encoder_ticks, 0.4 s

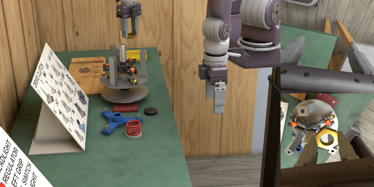R joints 18 22 31 91 1 36 -145, 434 -308 272, 0 1 -100, -81 -59 0, 43. L joints 40 10 29 135 0 7 -39, 230 330 250, 0 0 -100, 0 100 0, 94. Torso joints 837. Base. Camera 537 1544 856, -7 -90 -42, -100 9 -3
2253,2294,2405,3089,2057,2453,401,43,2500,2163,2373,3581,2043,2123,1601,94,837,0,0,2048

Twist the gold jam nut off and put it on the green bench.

2391,2384,2467,3069,2050,2326,589,33,2499,2163,2373,3580,2042,2123,1603,94,837,0,0,2048
